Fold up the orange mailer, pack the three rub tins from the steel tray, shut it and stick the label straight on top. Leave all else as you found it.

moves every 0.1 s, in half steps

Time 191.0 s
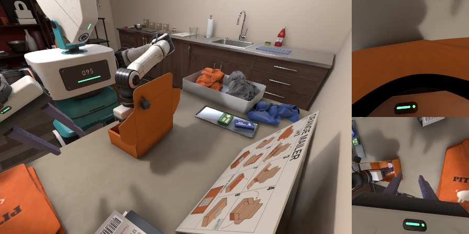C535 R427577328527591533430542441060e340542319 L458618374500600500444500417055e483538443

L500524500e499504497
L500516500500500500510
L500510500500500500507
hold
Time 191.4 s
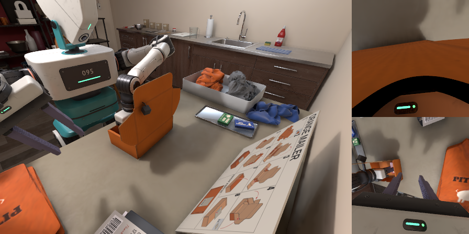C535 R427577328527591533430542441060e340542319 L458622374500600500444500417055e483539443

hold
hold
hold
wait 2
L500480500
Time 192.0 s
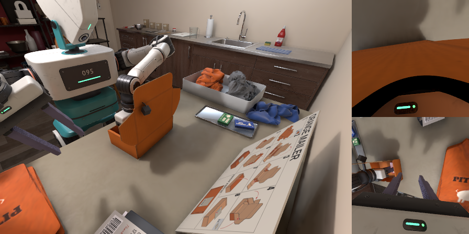C535 R427577328527591533430542441060e340542319 L458623374500600500444500417062e483539443

L500456500
L500430500
L502412504
L512412519
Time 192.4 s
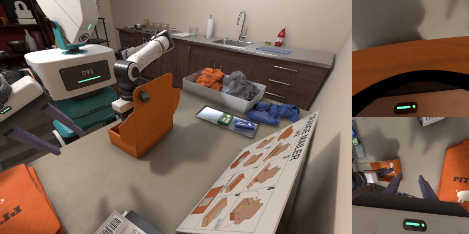C535 R427577328527591533430542441060e340542319 L458608374500600500444500417062e482534445

L525426537499498497500e504460546
L540456559497496494500
L550480577498494492503
L555490585498494492500
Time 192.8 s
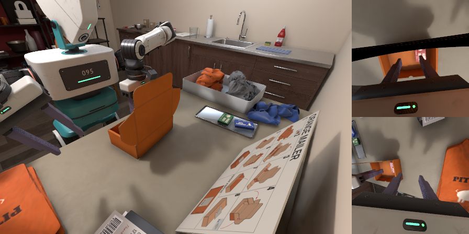C535 R427577328527591533431542441060e340542319 L466597386504600498447500415062e486527460

L557490586498494492500
L557490586498494492500e517500595
L555490585498494492500e511502594
L555490585498494492500e508510592
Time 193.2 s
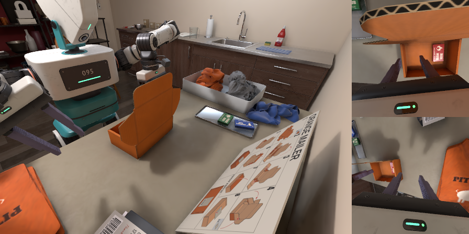C535 R427577328527591533431542441060e340542319 L479595405511599495450501413065e490528482

L558490584498494492500e505518593
L562490581498494492500e500524590
L565492576498492492503
L577494558499492490500
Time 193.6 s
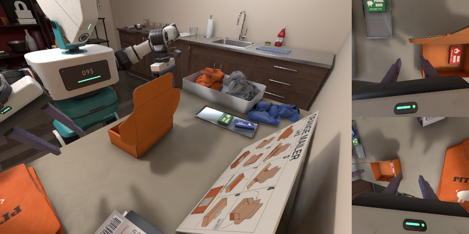C535 R427577328527591533431542441060e340542319 L493593423517598492455501411065e491534503

L592498536499492490504
L600502511499492490500
L603504489497494489500e505504491
L603506476497494489500
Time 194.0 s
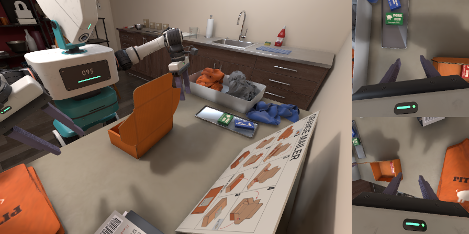C535 R427577328527591533430542441060e340542319 L514593427524597491460502408069e491538507

L603506473497494489500
L601506472496494491503
L602506471494494490500
L602506471495494488500
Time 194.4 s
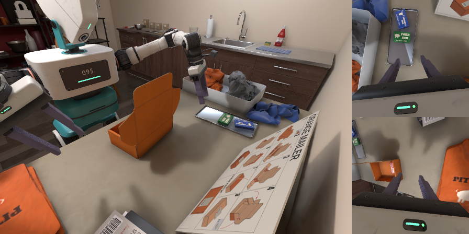C535 R427577328527591533430542441060e340542319 L536595422530595490464502407072e494539500

L602506471497494489500e507498451
L600504470497494489500
L600504470495494488500
L603506469494494490503
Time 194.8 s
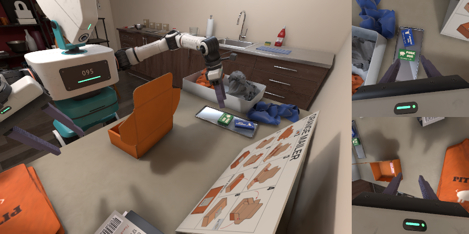C535 R427577328527591533430542441060e340542319 L559596416537592490469502405072e496540488

L603508469494494490500
L597514470495494488500
L592522472495494488500
L566546478495494488500
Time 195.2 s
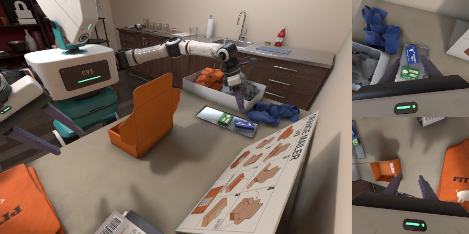C535 R427577328527591533430541441060e340542319 L580599411543590489474501403075e497546470

L534566485495494488500
L514548492
L504518493
L500502496
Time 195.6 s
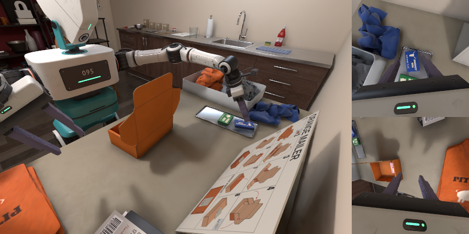C535 R427577328527591533430542441060e340542319 L585609410548587489477500403075e498551469

L499500497498500499500
hold
hold
L500500500
hold
